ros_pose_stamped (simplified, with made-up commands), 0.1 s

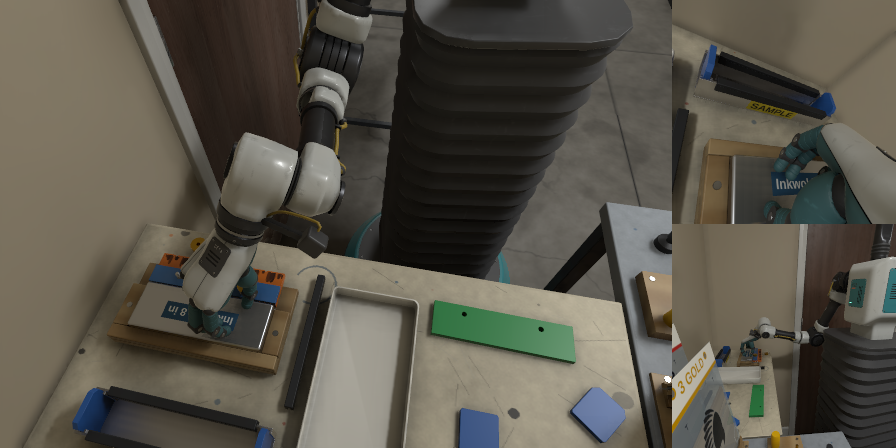R 480 -406 53, 0 0 -100, 78 -62 0, 30, tips 16 28 123, 24 73 125, 6 73 125, -10 40 66, -22 40 59. Base. Camera 708 -241 610, -57 -5 -82, -6 100 -2
pose: {position: {x: 0.4802, y: -0.4058, z: 0.0530}, orientation: {x: -0.901, y: -0.435, z: -0.001, w: 0.000}}
gripper: {position: 0.0302}
thumb: {thumb_x: 0.0161, thumb_y: 0.0277, thumb_z: 0.1234}
index: {index_x: 0.0239, index_y: 0.0729, index_z: 0.1251}
middle: {middle_x: 0.0061, middle_y: 0.0729, middle_z: 0.1254}
ring: {ring_x: -0.0097, ring_y: 0.0399, ring_z: 0.0658}
little: {little_x: -0.0215, little_y: 0.0395, little_z: 0.0590}
base: {forward: 0.0000, left: 0.0000, turn_left: 0.000}

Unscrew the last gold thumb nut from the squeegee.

pose: {position: {x: 0.4584, y: -0.3963, z: 0.0529}, orientation: {x: -0.901, y: -0.434, z: -0.002, w: -0.001}}
gripper: {position: 0.0347}
thumb: {thumb_x: 0.0154, thumb_y: 0.0222, thumb_z: 0.1244}
index: {index_x: 0.0239, index_y: 0.0734, index_z: 0.1248}
middle: {middle_x: 0.0061, middle_y: 0.0728, middle_z: 0.1254}
ring: {ring_x: -0.0097, ring_y: 0.0399, ring_z: 0.0655}
little: {little_x: -0.0215, little_y: 0.0396, little_z: 0.0586}
base: {forward: 0.0001, left: 0.0001, turn_left: 0.000}
